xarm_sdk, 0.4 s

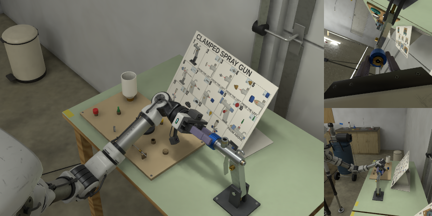R 774 -244 167, -26 -96 1, 78 -22 -59, 43. Base. Camera -18 -603 1030, 63 43 -65, 56 -83 -1
arm.set_servo_cartesian([773.6, -243.6, 167.5, -89.4, 54.2, 165.2])
arm.set_gripper_position(332)
base.move(0.0, 0.0, 0.0)

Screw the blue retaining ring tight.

arm.set_servo_cartesian([772.9, -244.2, 168.4, 88.8, 70.9, -16.2])
arm.set_gripper_position(256)
base.move(0.0, -0.1, 0.0)
